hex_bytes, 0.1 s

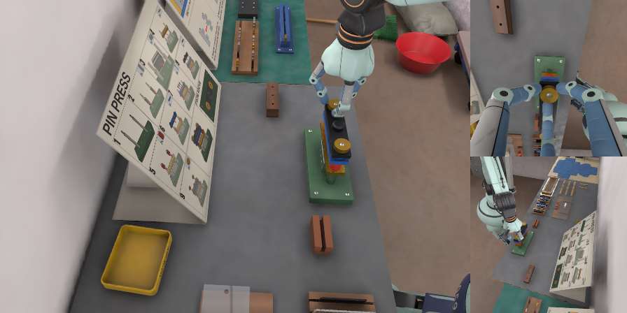R 208 545 584, -1 100 1, 87 1 -50, 29, tips 0 -22 145, 19 12 146, -21 10 146. Base. Camera 689, 0 78 63, 100 0 0

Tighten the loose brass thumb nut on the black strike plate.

8037FB8018087FA557C8D800800800800800800800800800800800800
